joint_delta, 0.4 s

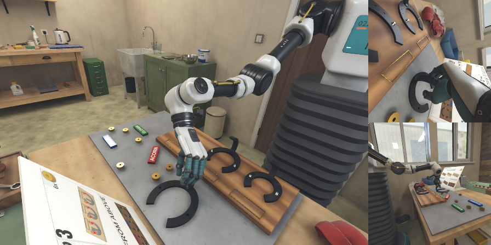R joints 46 10 52 46 -80 -104, 640 -220 67, 42 -1 -91, 2 100 0, 24, tips 15 28 125, 21 67 125, 4 67 125, -13 66 122, -28 70 109. Torso joints 442. Base. Camera 910 15 447, -64 -59 -50, -70 71 5

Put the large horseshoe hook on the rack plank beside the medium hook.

R500500500500500500486t500508500i500494500m500492500r500491500l500492500 B500500500
